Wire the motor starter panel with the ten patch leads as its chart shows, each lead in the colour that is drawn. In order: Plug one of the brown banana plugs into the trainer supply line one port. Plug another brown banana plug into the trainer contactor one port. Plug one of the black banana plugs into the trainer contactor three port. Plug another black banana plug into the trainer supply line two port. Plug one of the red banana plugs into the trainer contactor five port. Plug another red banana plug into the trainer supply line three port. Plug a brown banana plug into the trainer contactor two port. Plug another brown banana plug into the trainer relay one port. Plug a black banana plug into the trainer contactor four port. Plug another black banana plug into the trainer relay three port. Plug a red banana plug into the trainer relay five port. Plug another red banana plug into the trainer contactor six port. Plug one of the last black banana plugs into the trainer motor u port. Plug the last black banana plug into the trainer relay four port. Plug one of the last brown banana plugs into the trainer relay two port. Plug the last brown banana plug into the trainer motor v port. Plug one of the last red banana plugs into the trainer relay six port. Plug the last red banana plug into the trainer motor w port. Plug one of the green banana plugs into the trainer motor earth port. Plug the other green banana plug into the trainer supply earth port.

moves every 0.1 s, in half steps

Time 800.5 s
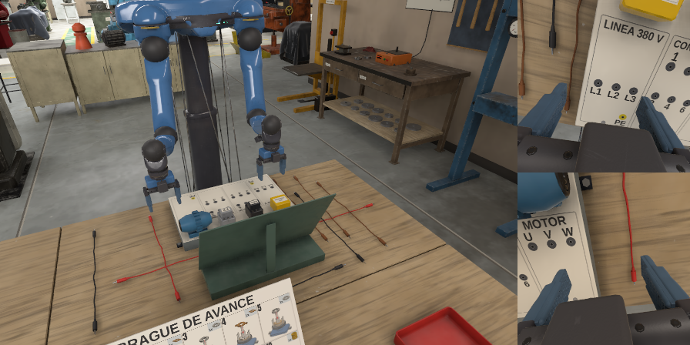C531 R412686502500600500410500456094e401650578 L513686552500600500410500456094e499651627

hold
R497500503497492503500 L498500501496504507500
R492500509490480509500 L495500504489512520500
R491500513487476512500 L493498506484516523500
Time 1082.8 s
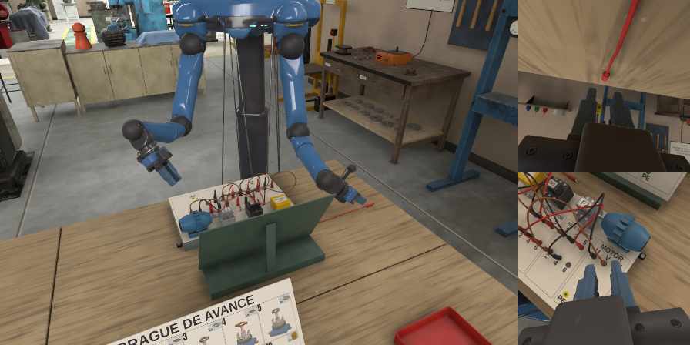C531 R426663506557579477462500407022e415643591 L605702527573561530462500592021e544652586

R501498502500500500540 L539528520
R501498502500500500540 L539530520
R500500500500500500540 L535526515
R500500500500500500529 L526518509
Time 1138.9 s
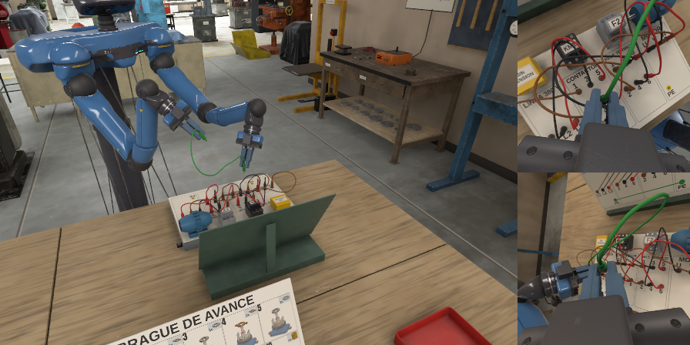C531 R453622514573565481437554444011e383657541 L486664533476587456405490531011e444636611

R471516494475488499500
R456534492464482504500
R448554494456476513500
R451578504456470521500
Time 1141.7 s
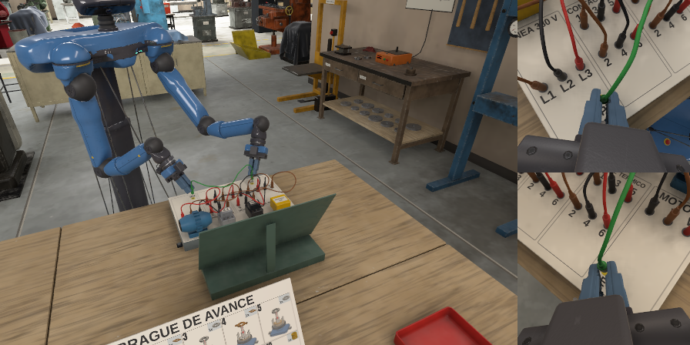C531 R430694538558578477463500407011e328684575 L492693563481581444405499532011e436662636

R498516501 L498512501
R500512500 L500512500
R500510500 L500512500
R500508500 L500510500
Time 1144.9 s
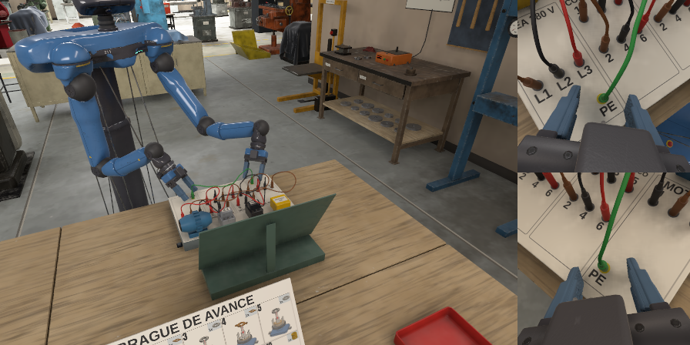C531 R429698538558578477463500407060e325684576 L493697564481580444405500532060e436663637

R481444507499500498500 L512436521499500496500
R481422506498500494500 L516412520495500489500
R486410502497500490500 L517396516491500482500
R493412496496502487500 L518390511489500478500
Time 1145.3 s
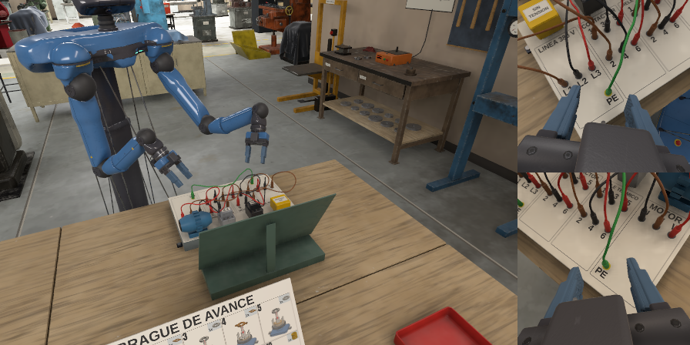C531 R425681539563574475463501407060e327684575 L496676568490579440406511531060e438662638

R500422492494502485500 L517394508489500476500
R504436493494502485500 L512402505486500475500
R505454494497502488500 L506414505487498477500
R501476498 L502430506490498480500
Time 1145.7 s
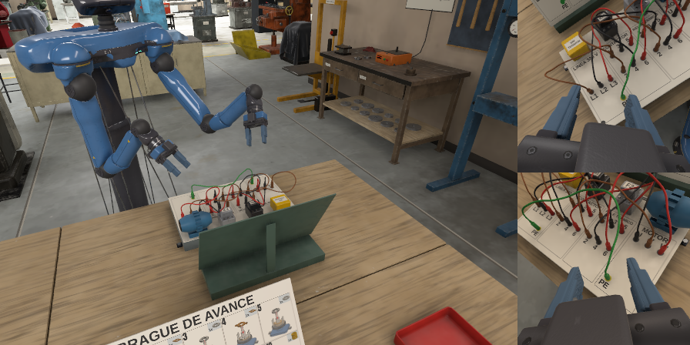C531 R426668537569567472461501408060e331684574 L499655569505574432409532528060e440661638

R500494500499500498500 L499450504492500486500
L501476502
L500494500499500498500
hold
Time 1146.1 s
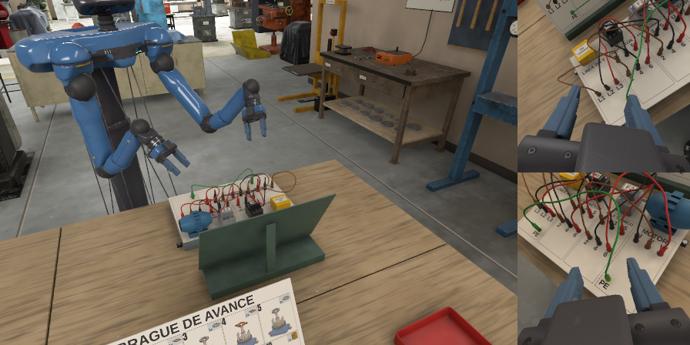C531 R426668537569566472461501408060e331684574 L498650570508572431411537527060e440661638

hold
hold
hold
L500500500
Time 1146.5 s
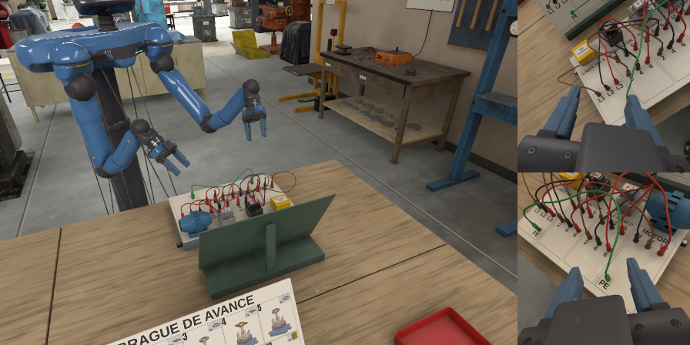C531 R426668537569566472461501408060e331684574 L498650570508572431411537527060e440661638

hold
hold
hold
hold
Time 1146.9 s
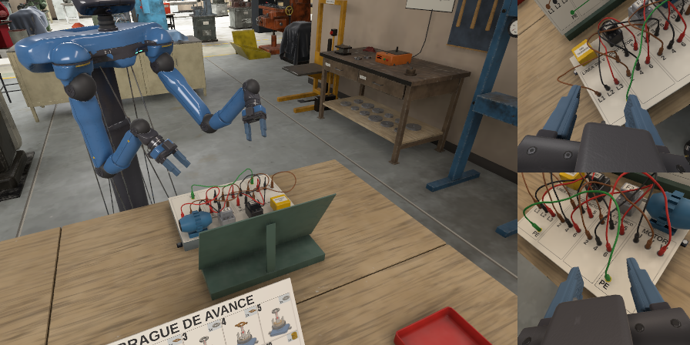C531 R426668537569566472461501408060e331684574 L499651570508572431411537527060e440661638

done
